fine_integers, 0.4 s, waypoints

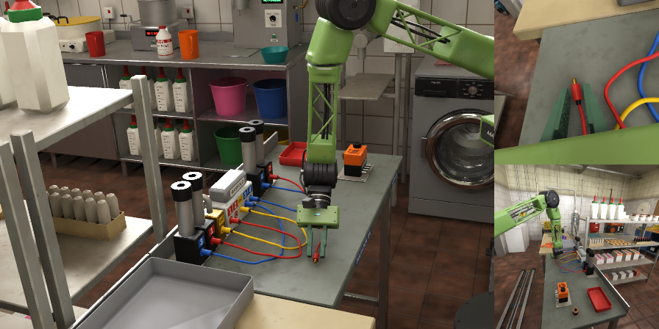R 823 171 7, 28 66 -70, 92 -40 0, 23. Base. Camera 1205 1421 845, -16 -91 -39, -98 20 -7
82256,17067,731,-21410,-14026,-8980,2328,0,0,0

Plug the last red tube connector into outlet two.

82245,17093,510,-21430,-14018,-9006,0,-2,-2,1
